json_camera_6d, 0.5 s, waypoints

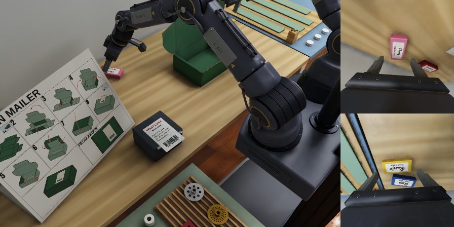R 272 -474 1429, -11 56 82, -75 50 -44, 110. L -241 -202 1185, -44 52 73, -24 72 -65, 76. Base. Camera 808, 0 -67 -74
{"right": {"position": [0.272, -0.474, 1.429], "rotation": [0.655, 0.663, -0.362, -0.747, 0.497, -0.441], "gripper": 0.110}, "left": {"position": [-0.241, -0.202, 1.185], "rotation": [0.867, 0.459, 0.195, -0.236, 0.722, -0.650], "gripper": 0.076}, "base": [0.000, 0.000, 0.000]}

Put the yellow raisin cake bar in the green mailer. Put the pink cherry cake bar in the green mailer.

{"right": {"position": [0.272, -0.444, 1.461], "rotation": [0.655, 0.662, -0.364, -0.748, 0.497, -0.441], "gripper": 0.110}, "left": {"position": [-0.242, -0.173, 1.218], "rotation": [0.868, 0.458, 0.193, -0.236, 0.721, -0.651], "gripper": 0.076}, "base": [0.000, 0.000, 0.000]}
